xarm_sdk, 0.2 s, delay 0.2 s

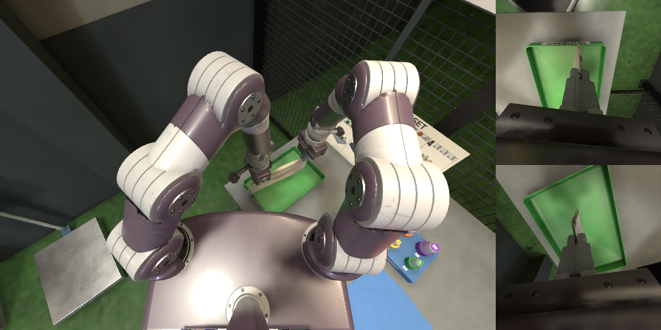R 403 -215 178, 0 1 -100, -90 -44 -1, 3. L 312 -30 178, 1 0 -100, 90 43 1, 3. Base. Head 0 63. Camera 6 -2 896, 45 0 -89, 0 -100 0
right.set_servo_cartesian([402.8, -215.1, 177.6, -179.6, 0.3, -64.1])
right.set_gripper_position(23)
left.set_servo_cartesian([312.3, -30.5, 178.2, 179.3, 0.4, 115.4])
left.set_gripper_position(23)
base.move(0.0, 0.0, 0.0)
head.move(0.0, 63.1)

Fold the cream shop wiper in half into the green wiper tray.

right.set_servo_cartesian([397.2, -245.6, 175.8, -180.1, -0.2, -58.2])
right.set_gripper_position(31)
left.set_servo_cartesian([287.9, -71.8, 175.8, 179.8, 0.4, 121.2])
left.set_gripper_position(31)
